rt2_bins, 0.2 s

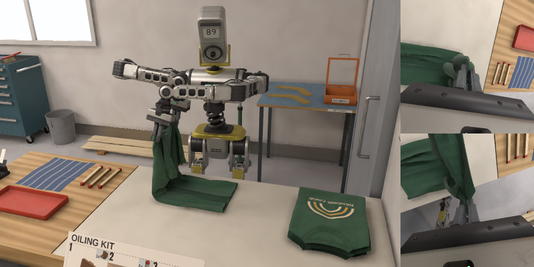R 281 -148 1107, -1 -19 -98, -14 -97 19, 6. L 475 -172 1106, 25 -22 -94, -14 -97 19, 6. Base. Camera 1761 365 1729, -88 -23 -40, -24 97 -4

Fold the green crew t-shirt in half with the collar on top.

0 128 128 127 128 128 128 245 128 127 127 128 128 128 243 128 128 128
